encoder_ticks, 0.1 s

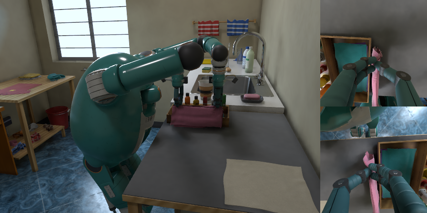R joints 124 21 -76 113 106 -81 24, 246 105 117, -1 0 -100, -5 100 0, 0, tips 0 -13 143, 12 -3 145, -12 -1 143. L joints 110 60 -78 112 -77 88 -12, 431 121 121, 1 1 -100, 5 -100 -1, 0, tips 0 10 145, 12 -2 146, -12 -3 146. Torso joints 452. Base. Camera 516 -1000 524, -29 89 -35, 95 30 -4
3459,2287,1181,3328,3255,1127,2322,0,0,-13,143,12,-3,145,-12,-1,143,3297,2735,1165,3318,1170,3044,1912,0,0,10,145,12,-2,146,-12,-3,146,452,0,0,2048

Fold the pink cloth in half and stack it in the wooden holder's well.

3457,2267,1174,3313,3246,1133,2326,0,0,1,136,12,-16,138,-12,-9,139,3285,2751,1163,3333,1162,3037,1907,0,0,-9,134,12,13,138,-12,12,138,452,0,0,2048
